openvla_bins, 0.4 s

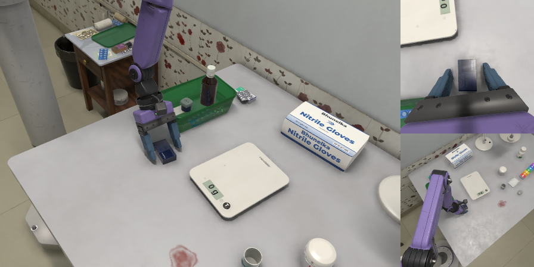R -97 42 892, 23 91 34, -79 38 -48, 70. Camera 680, 8 -72 -69

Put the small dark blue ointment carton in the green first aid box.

128 128 128 128 128 128 38
